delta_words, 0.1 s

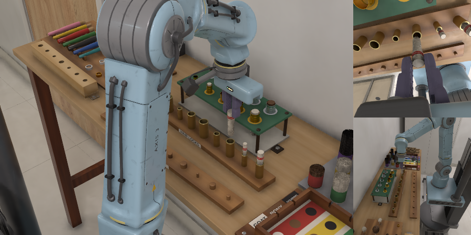R 83 624 863, 0 100 0, 62 0 -78, 16. Base. Camera 765, -3 60 80, 100 5 0

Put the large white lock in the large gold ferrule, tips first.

R right 10 up 28 away 31 tipaway 0 close 4 B500500500
